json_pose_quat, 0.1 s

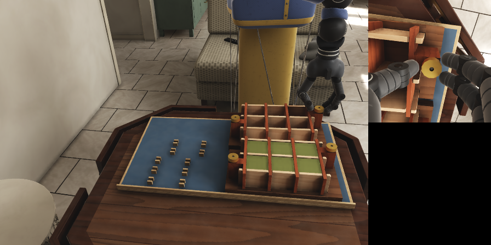R 773 110 872, 1 0 -100, -2 100 0, 30, tips 0 -27 176, 15 26 178, -15 26 178. Camera 1769 -151 1493, -81 -16 -57, -14 99 -8
{"arm": {"position": [0.773, 0.110, 0.872], "rotation": [0.003, -0.012, 1.000, -0.002], "gripper": 0.030, "thumb": [0.000, -0.027, 0.176], "index": [0.015, 0.026, 0.178], "middle": [-0.015, 0.026, 0.178]}}

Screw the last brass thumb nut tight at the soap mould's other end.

{"arm": {"position": [0.775, 0.110, 0.872], "rotation": [0.002, -0.233, 0.973, -0.005], "thumb": [0.000, -0.026, 0.176]}}
